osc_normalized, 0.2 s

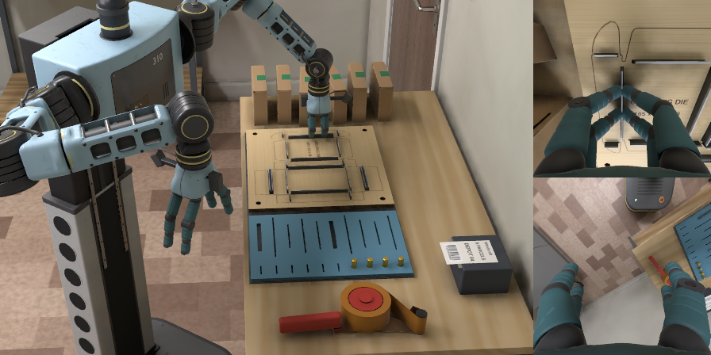R 437 -254 1168, 0 0 -100, 0 100 0, 112, tips 19 -66 131, 19 66 131, -19 66 131, -19 -66 131. L 211 596 833, 0 0 -100, 56 -83 0, 0, tips 19 6 130, 19 -7 130, -19 -6 130, -19 6 130. Base. Camera 1151 -1137 2056, -44 69 -57, 85 53 -2

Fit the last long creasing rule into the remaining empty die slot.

[0.000, 0.000, 0.000, 0.000, 0.000, 0.000, -1.00, 0.000, 0.000, 0.000, 0.000, 0.000, 0.000, 0.000, 0.000, 0.000, 0.000, 0.000, 0.000, 0.000, -0.006, -0.007, 0.000, 0.000, 0.000, 1.00, 0.000, 0.069, 0.031, 0.000, -0.113, 0.056, 0.000, -0.125, 0.069, 0.000, 0.119, 0.062, 0.000, 0.000, 0.000]
